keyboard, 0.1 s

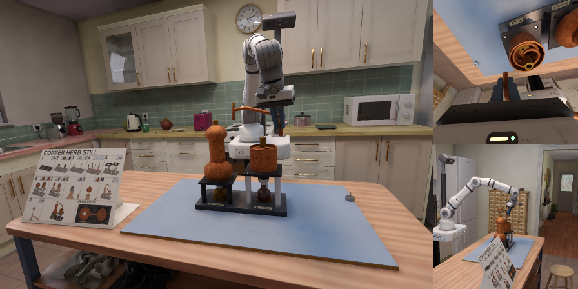R 202 97 723, 23 93 28, -87 6 49, 11. Base. Camera 402, -1 20 98, 100 7 0

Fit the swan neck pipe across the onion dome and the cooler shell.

> a16 r11 w2 i2 q2 x4
